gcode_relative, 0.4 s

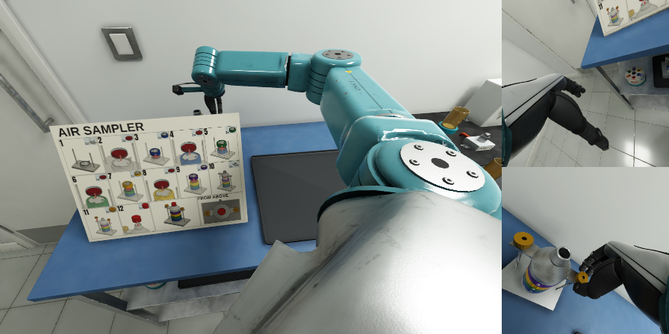R 573 -463 998, -1 -1 -100, 64 -77 0, 26, tips 15 27 124, 22 67 126, 4 67 125. L 364 196 892, -6 0 -100, -100 0 6, 96, tips 15 12 123, 21 -106 124, 4 -106 125. Base. Head -53 46. Camera 118 -64 1361, 42 -55 -72, -80 -61 0

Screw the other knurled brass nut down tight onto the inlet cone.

T1 G91 G1 X-2.1 Y0.9 Z-0.3 A0.0 B-0.2 C41.0 S26.4
